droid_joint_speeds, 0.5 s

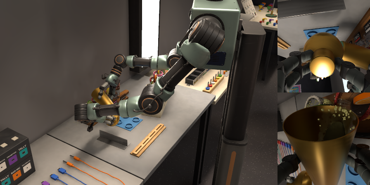R joints 19 5 69 45 -72 104, 587 -136 130, 29 60 -74, -29 -68 -67, 63, tips 0 -41 145, 12 40 146, -12 40 146. L joints 29 0 48 52 -94 148, 507 51 138, -21 -78 -58, 91 -38 17, 30, tips 0 23 145, 12 -24 147, -12 -23 147. Torso joints 943. Base. Camera 102 1249 970, 18 -86 -48, -98 -20 0

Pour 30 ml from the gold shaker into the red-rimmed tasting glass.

[0.00, 0.00, -0.01, 0.00, 0.00, 0.00, 0.62, 0.000, 0.000, 0.000, 0.000, 0.000, 0.000, 0.000, 0.000, 0.000, 0.00, 0.00, 0.00, 0.00, 0.00, 0.00, 0.88, 0.000, 0.000, 0.000, 0.000, 0.000, 0.000, 0.000, 0.000, 0.000, 0.000, 0.000, 0.000, 0.000]
